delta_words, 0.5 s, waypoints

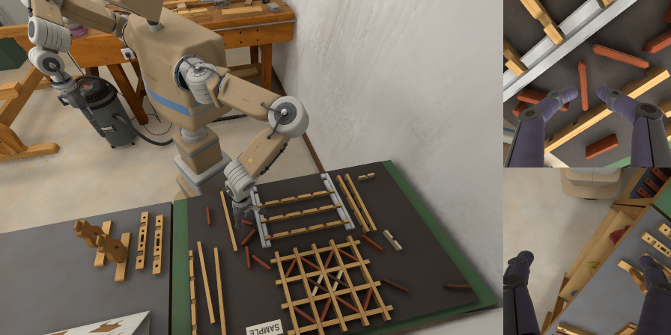R -601 543 642, 0 100 0, 67 0 -75, 126, tips 0 -74 146, 0 74 147. L -60 811 375, 0 100 -1, -37 -1 -93, 22, tips 0 20 145, 0 -19 147. Base. Camera 881, -3 79 61, 100 4 0

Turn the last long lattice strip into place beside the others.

R near 1 L left 98 up 11 near 146 tipnear 7 cw 33 tipright 4 open 1t500500501i500500500 B500500500
